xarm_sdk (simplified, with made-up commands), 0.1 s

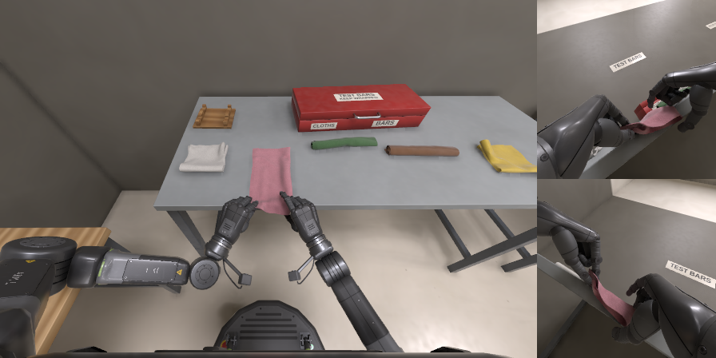R 425 -50 857, 81 44 -39, 34 19 92, 43, tips 15 7 124, 15 87 125, 6 44 74, -10 40 66, -21 39 60. L 409 43 875, 78 -41 -47, -41 22 -88, 0, tips 14 -40 126, 16 -55 127, 6 -43 75, -10 -40 66, -21 -39 60. Base. Head 0 49. Camera 82 1 1397, 64 0 -77, 0 -100 0
right.set_servo_cartesian([425.2, -49.8, 857.3, 113.1, 0.1, 118.6])
right.set_gripper_position(383)
right.move_thumb(14.6, 7.0, 124.4)
right.move_index(14.8, 86.9, 125.2)
right.move_middle(6.2, 43.6, 74.2)
right.move_ring(-10.0, 40.4, 66.3)
right.move_little(-21.4, 38.9, 59.9)
left.set_servo_cartesian([409.0, 43.5, 875.2, -117.9, 0.0, -117.7])
left.set_gripper_position(0)
left.move_thumb(14.2, -39.5, 125.7)
left.move_index(16.0, -55.2, 126.6)
left.move_middle(6.3, -43.5, 74.5)
left.move_ring(-9.9, -40.2, 66.3)
left.move_little(-21.1, -39.0, 59.8)
base.move(0.0, 0.0, 0.0)
head.move(0.0, 48.6)

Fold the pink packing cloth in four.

right.set_servo_cartesian([421.8, -51.5, 860.9, 113.0, 0.2, 118.6])
right.set_gripper_position(311)
right.move_thumb(15.6, 14.0, 124.4)
right.move_index(15.8, 79.9, 125.2)
right.move_middle(6.2, 43.6, 73.2)
right.move_ring(-10.0, 40.4, 65.3)
right.move_little(-21.4, 38.9, 58.9)
left.set_servo_cartesian([410.6, 43.9, 879.8, -117.9, 0.1, -117.7])
left.move_thumb(17.2, -58.5, 117.7)
left.move_index(20.0, -34.2, 118.6)
left.move_middle(6.3, -43.5, 71.7)
left.move_ring(-9.9, -40.2, 63.3)
left.move_little(-21.1, -39.1, 56.8)
base.move(-0.2, -0.2, 0.0)
